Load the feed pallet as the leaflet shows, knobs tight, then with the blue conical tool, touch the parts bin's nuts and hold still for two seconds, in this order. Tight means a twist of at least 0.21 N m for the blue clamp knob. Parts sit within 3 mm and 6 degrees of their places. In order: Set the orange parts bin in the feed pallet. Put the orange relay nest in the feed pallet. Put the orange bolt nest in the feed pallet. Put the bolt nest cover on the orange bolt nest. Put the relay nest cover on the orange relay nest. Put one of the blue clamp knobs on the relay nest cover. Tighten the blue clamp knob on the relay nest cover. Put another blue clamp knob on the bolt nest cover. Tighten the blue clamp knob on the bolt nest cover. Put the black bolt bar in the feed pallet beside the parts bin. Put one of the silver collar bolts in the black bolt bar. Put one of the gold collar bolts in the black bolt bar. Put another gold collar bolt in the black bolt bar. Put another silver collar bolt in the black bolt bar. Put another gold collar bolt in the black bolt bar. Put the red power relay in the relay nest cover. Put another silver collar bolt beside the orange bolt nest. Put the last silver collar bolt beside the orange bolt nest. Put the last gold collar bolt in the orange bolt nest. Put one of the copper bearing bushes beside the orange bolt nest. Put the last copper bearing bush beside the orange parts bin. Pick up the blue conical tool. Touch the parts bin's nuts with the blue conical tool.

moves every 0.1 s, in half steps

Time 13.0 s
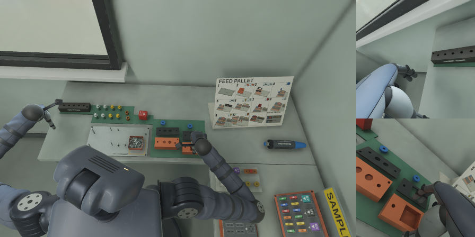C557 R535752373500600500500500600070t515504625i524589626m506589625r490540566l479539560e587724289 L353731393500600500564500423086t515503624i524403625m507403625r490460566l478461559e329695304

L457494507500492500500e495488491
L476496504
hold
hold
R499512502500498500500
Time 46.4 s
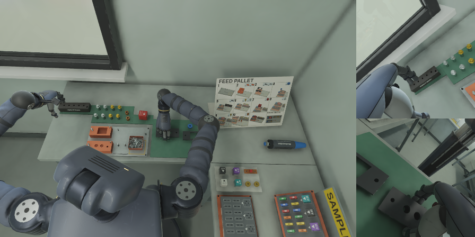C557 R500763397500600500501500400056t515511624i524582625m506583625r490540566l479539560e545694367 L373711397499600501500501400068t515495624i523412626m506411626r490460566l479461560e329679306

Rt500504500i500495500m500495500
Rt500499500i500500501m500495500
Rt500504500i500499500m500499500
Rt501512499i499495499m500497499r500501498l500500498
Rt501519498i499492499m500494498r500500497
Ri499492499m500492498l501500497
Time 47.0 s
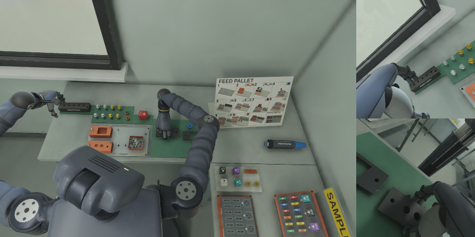C557 R500763397500600500501500400052t515513624i524580625m506580625r490540564l479539558e545694367 L373711397499600501500501400068t515495624i523412626m506411626r490460566l479461560e329679306

Rt501518497i499490499m500491498r500500497
Rr500500497l501501497
Rr500500497
Rr499500497l500500498
Rr499500497l500500498
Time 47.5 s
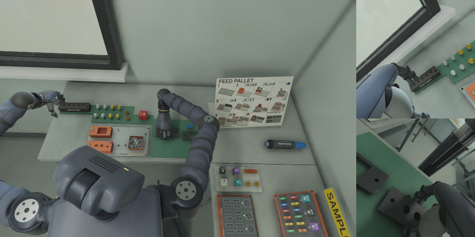C557 R500763397500600500501500400051t515514624i523579625m506580625r490540560l479540554e545694367 L373711397499600501500501400068t515495624i523412626m506411626r490460566l479461560e329679306

hold
hold
R500476500500510500500r500501499l500501499
R500450500500522500500
R494436498500540500500
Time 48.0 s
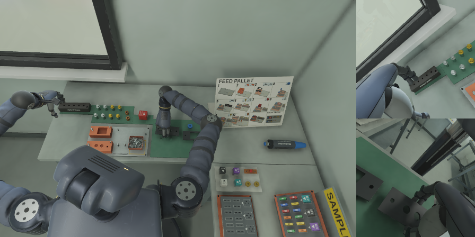C557 R499756397500600500489500401051t515514624i523579625m506580625r490541557l478541552e547692366 L373711397499600501500501400068t515495624i523412626m506411626r490460566l479461560e329679306

R485436493500556500500i500490499r500501499l500501499e541472487
R469446491500562500500e536478487
R451460484500564500500e530488488
R439478480499564502500r500502499e528494487
R435492479499564502500
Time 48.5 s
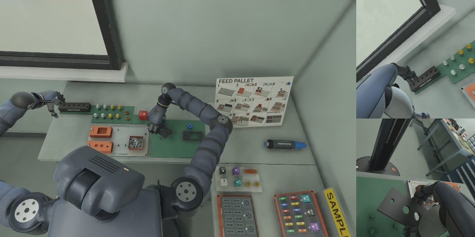C557 R487745394501600500435500424051t515514624i524579625m507580625r490543556l478542551e556688363 L373711397499600501500501400068t515495624i523412626m506411626r490460566l479461560e329679306

R432498480500564500500
R432500480502566501500
R432500477500566503500e517490491
R432502477500564503500
R432502480502564501500
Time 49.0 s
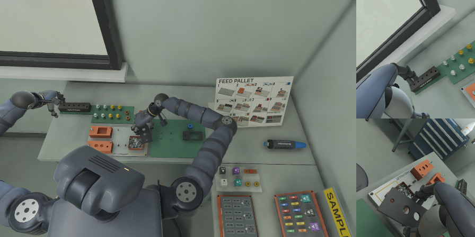C557 R469745388501600500403501476051t515514624i524579625m507580625r490543556l478542551e560686361 L373711397499600501500501400068t515495624i523412626m506411626r490460566l479461560e329679306

R432502480502564501500
R435500479502560501500
R438500479502556501500
R439500477500556500500e462504519 Le499500502
R438500479500558500500e455542518
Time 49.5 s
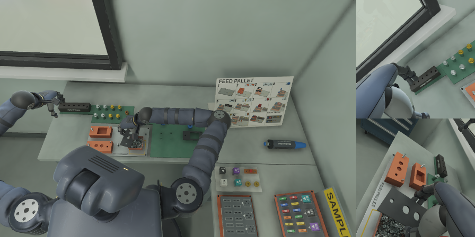C557 R451746383501600499405501531051t515514624i524579625m507580625r490543556l478542551e553682365 L373711397499600501500501400068t515495624i523412626m506411626r490460566l479461560e329679306

R436500481502560501500e441548520
R434500481502564501500e425530525
R430500478502566501500
R429500477500566500500
R430500478500564500500
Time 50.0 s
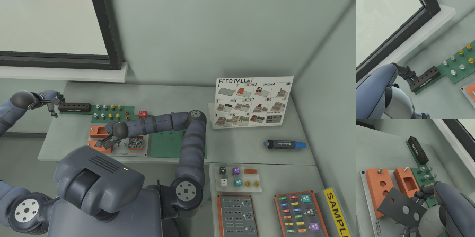C557 R432745377500600499440500580051t515514624i524579625m507580625r490543556l478542551e531691371 L373711397499600501500501400068t515495624i523412626m506411626r490460566l479461560e329679306

R432500480501564498500
R433502478501566498500
R433502478501564498500e371514483
R442508480500556500500e389512476
R461520485500542500500
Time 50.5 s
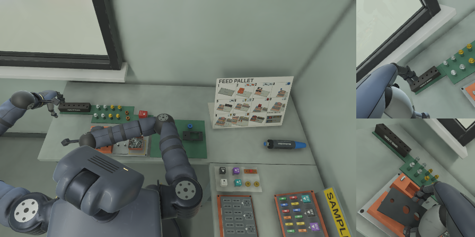C557 R415747372499600500493500600051t515514624i524579625m507580625r490543556l478542551e498696369 L373711397499600501500501400068t515495624i523412626m506411626r490460566l479461560e329679306

R479522491501526498500
R492512497
hold
hold
hold
R502502501499500502500
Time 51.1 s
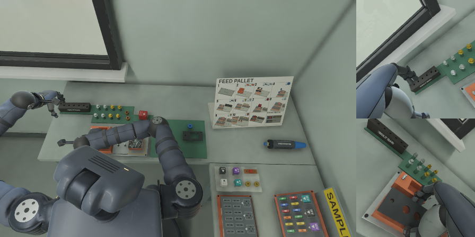C557 R414749372500600501500499600051t515514624i524579625m507580625r490543556l478542551e492699366 L373711397499600501500501400068t515495624i523412626m506411626r490460566l479461560e329679306

R503506502498502503500
R503508502
R502508501
R500510500
R498514499t502518498
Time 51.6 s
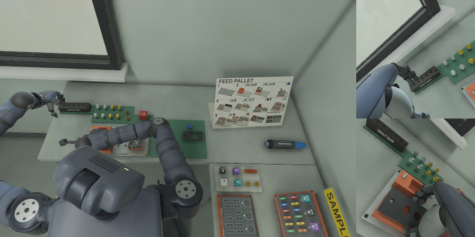C557 R414752372499600499501501600051t515514624i524579625m507580625r490543556l478542551e493700366 L373711397499600501500501400068t515495624i523412626m506411626r490460566l479461560e329679306

R500516497
R501518498
R501516498
R500510500
R500504500
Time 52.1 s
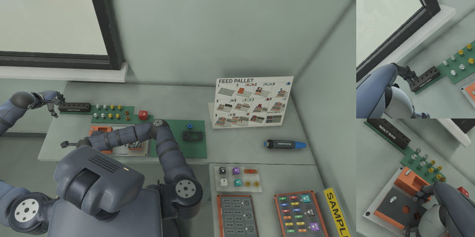C557 R414756372499600499501501600051t515513624i524579625m507580625r490543556l478542551e493703366 L373711397499600501500501400068t515495624i523412626m506411626r490460566l479461560e329679306

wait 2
Rt501509499i499495499m500495499
Rt500499500i500499500m500499500
Rt500499500i500502500m500502500
Rt500498500i500503500m500503500
Rt500497500i500504500m500504500
Rt500495500i500505500m500505500r500499502l500499501
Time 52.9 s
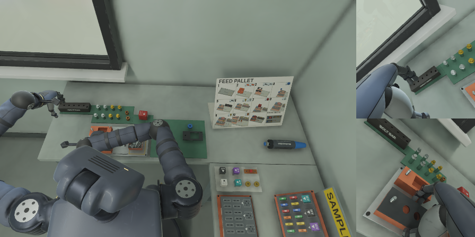C557 R414756372499600499501501600059t515510624i524583625m507584625r490543556l478542551e493703366 L373711397499600501500501400068t515495624i523412626m506411626r490460566l479461560e329679306

Rt500496500r500497503l500500503
Rt500498500r500499505l500499504
Rr500499504l501497504
Rl501498504
R503484500r500500502l501499504
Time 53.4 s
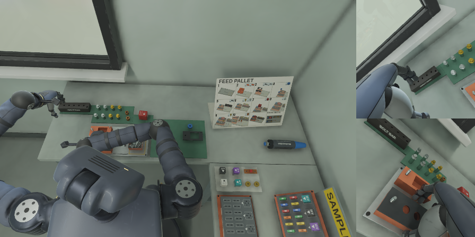C557 R414756372499600499501501600065t515507624i524586625m507586625r490541562l479539557e493703366 L373711397499600501500501400068t515495624i523412626m506411626r490460566l479461560e329679306

R507458501r500500502
R529448505i499501500m500501500r500500502e528470517
R564460509r500500502e558474523
R592476516r500500502e587486522
R605490519501500498500e600494518
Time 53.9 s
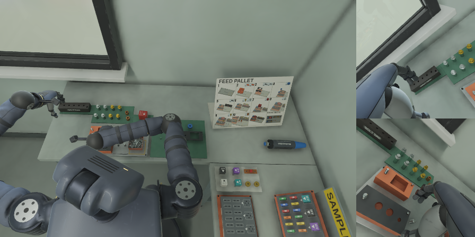C557 R429745374499600500501500600066t515507624i523587625m507587625r490541565l479539559e505697370 L373711397500600501500501400068t515495624i523412626m506411626r490460566l479461560e329679306

R608498521r500500501e608494511
R608502519501500498500e610494503
R606500517e613490495
R608500519501500498500e611490485
R608500521e613486477
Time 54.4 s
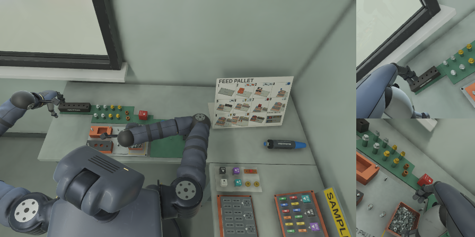C557 R459746379499600502501498600066t515507624i523587625m507587625r490541565l479539559e536695369 L373711397500600501500501400068t515495624i523412626m506411626r490460566l479461560e329679306

R606500520501500498500e614484468
R608500519e613482457
R608500519501500498500
R608500519
R608502519
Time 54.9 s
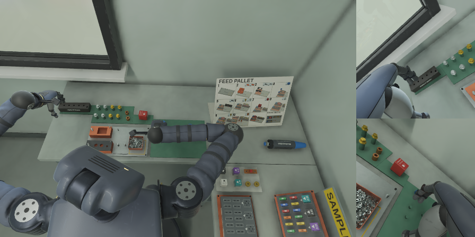C557 R489746385500600503501497600066t515507624i523587625m507587625r490541565l479539559e567691356 L373711397500600501500501400068t515495624i523412626m506411626r490460566l479461560e329679306

R606500520501500498500e593476421
R606500520503500500500
R608500519
R608500519
R608500519501500498500
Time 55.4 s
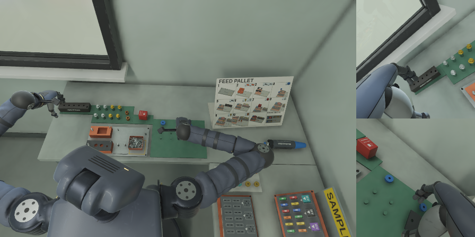C557 R519746390500600504501496600066t515507624i523587625m507587625r490541565l479539559e590686331 L373711397499600501500501400068t515495624i523412626m506411626r490460566l479461560e329679306

R605504519
R592516516503500500500
R570534512
R545548507
R522548505
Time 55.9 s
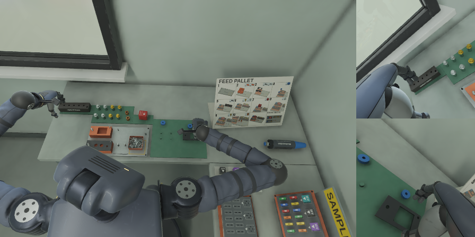C557 R539754393501600505500495600066t515507624i523587625m507587625r490541565l479539559e597684314 L373711397499600501500501400068t515495624i523412626m506411626r490460566l479461560e329679306

R506534502
R500516500
hold
hold
hold
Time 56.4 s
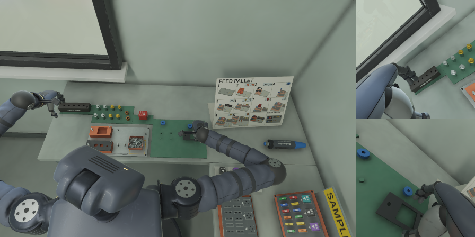C557 R539757393501600505500495600066t515507624i523587625m507587625r490541565l479539559e597685315 L373711397499600501500501400068t515495624i523412626m506411626r490460566l479461560e329679306

R500508500492504494500
R499516502483506489500
R499518502488504493500
R499516502495502496500t500504500i500496500m499496500
R501514498t500505500i500495500m499495500e497496510
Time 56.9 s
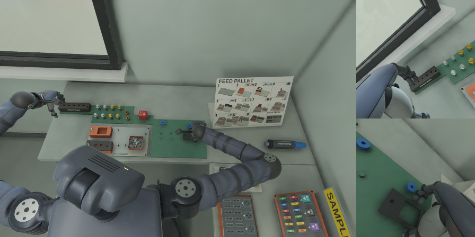C557 R539761393506600497504503600061t515509624i523585625m506585625r490541565l479539559e595686320 L373711397499600501500501400068t515495624i523412626m506411626r490460566l479461560e329679306

R501510498t500505500i500495500m500495500e499496504
Rt500504500i500495500m500495500
R498504499t500504500i500495500m500495500
Rt500504500i500495500m500495500
R500500500t500502500i500499500m500499500
Rt500509499i500497499m500497499r500500499l500500499
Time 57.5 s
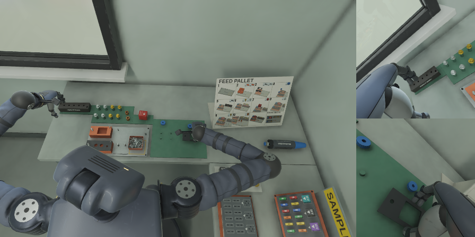C557 R539762393506600497504503600052t515512625i523579625m506579625r490541565l479539559e594686321 L373711397499600501500501400068t515495624i523412626m506411626r490460566l479461560e329679306

Rt501516498i500494499m500494498r500500497l500500497
R500496500t501518497i500492499m500493498l501500497
R500476500t501515498m500493499r500500497
R497454500i499493500m500493500r500500497l501501498
R483432499502500501500t501512498i499492499m500492499l500500498
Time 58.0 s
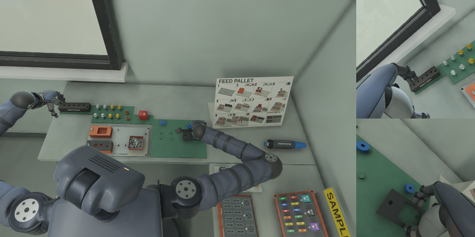C557 R539757393506600497504503600043t515518624i524576625m506576625r491541561l479539556e595685320 L373711397499600501500501400068t515495624i523412626m506411626r490460566l479461560e329679306

R458424498t501515498i499492499m500492499r499500497l500500498
R427446499t501517497i499491499m500492498l500500498
R402476502499498502500t502519497m499491498r500501497l500501498e461502579
R392494501500498503500
R390498500
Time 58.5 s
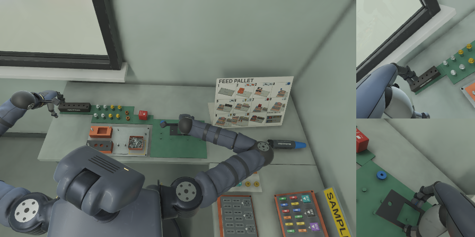C557 R518745393505600498503502600043t515517625i523575625m506575625r490541557l479540552e588684334 L373711397499600501500501400068t515495624i523412626m506411626r490460566l479461560e329679306

R389500499t502519496r499501499l500501499
R390500500e421510588
R390502500500498503500
R390500500r500501499l500501499
R390500500
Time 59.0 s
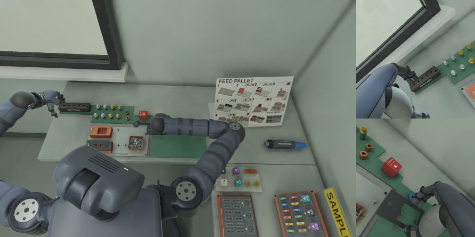C557 R487746393503600498502502600043t515517625i523575625m506575625r490542556l478541551e565689357 L373711397499600501500501400068t515495624i523412626m506411626r490460566l479461560e329679306

R390500497502500501500e399508558
R390500497
R390498500502498501500
R390500500500498503500
R392500499e394508521
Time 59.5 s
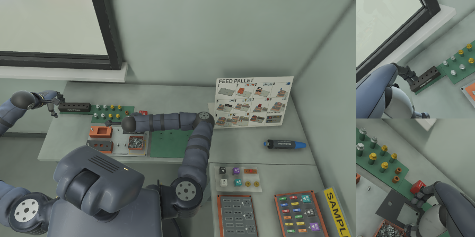C557 R457746394503600499501501600043t515517625i523575625m506575625r490543556l478542551e536692370 L373711397499600501500501400068t515495624i523412626m506411626r490460566l479461560e329679306

R392500499503500502500e396498515
R392498501503498502500
R393498500
R394500498
R406500500502500504500
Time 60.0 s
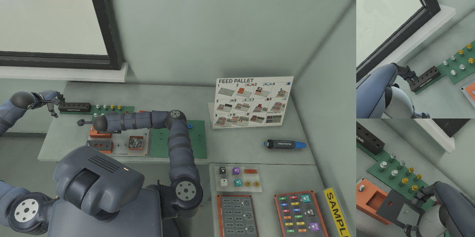C557 R427746394502600499501501600043t515517625i523575625m506575625r490543556l478542551e507693371 L373711397499600501500501400068t515495624i523412626m506411626r490460566l479461560e329679306

R422502499e427496486
R446514501e449498488
R469522501e466514488
R487518500e489512494
R497506500
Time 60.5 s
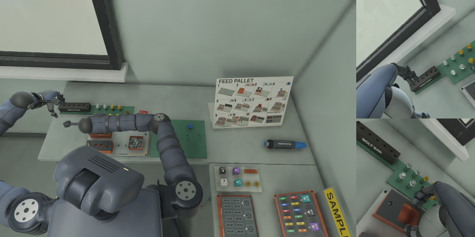C557 R413749394500600500501500600043t515517625i523575625m506575625r490543556l478542551e494695368 L373711397499600501500501400068t515495624i523412626m506411626r490460566l479461560e329679306

hold
hold
R500498503494500501500
R502498507490500500500
R502498507487502500500
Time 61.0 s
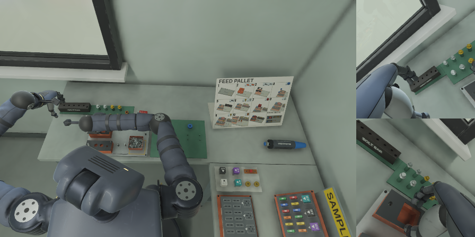C557 R413749395500600496501504600043t515517625i523575626m506575625r490543556l478542551e494695368 L373711397499600501500501400068t515495624i523412626m506411626r490460566l479461560e329679306

R502498507487502500500
hold
R502502501497500500500
R500504500
R500506500
